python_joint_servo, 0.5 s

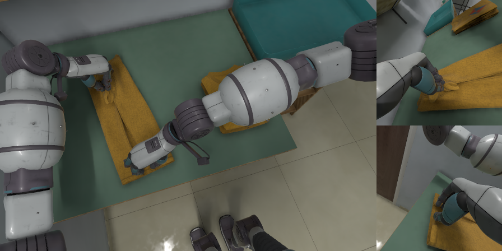R joints 66 26 -100 110 50 -30 4, 381 201 27, -2 20 -98, 4 98 20, 20, tips 22 38 153, 30 78 155, 6 79 154. L joints 35 31 -18 86 65 -77 -57, 691 250 67, 7 0 -100, -36 93 -3, 0, tips 20 -47 154, 31 -61 155, 6 -62 154. Torso joints 553. Base. Camera 206 143 721, 35 -15 -93, -36 -93 2
right.servo_j([1.144, 0.450, -1.744, 1.915, 0.865, -0.531, 0.076])
right.gripper.move(0.020)
right.move_thumb(0.022, 0.038, 0.153)
right.move_index(0.030, 0.078, 0.155)
right.move_middle(0.006, 0.079, 0.154)
left.servo_j([0.615, 0.538, -0.308, 1.507, 1.143, -1.347, -0.989])
left.gripper.move(0.000)
left.move_thumb(0.020, -0.047, 0.154)
left.move_index(0.031, -0.061, 0.155)
left.move_middle(0.006, -0.062, 0.154)
torso.move(0.553)
base.move(0.000, 0.000, 0.000)

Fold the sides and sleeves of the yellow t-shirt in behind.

right.servo_j([1.143, 0.450, -1.745, 1.913, 0.865, -0.528, 0.074])
right.gripper.move(0.021)
right.move_thumb(0.022, 0.037, 0.153)
left.servo_j([0.608, 0.528, -0.312, 1.582, 1.099, -1.337, -0.898])
left.move_thumb(0.024, -0.077, 0.142)
left.move_index(0.029, -0.043, 0.146)
left.move_middle(0.007, -0.055, 0.150)
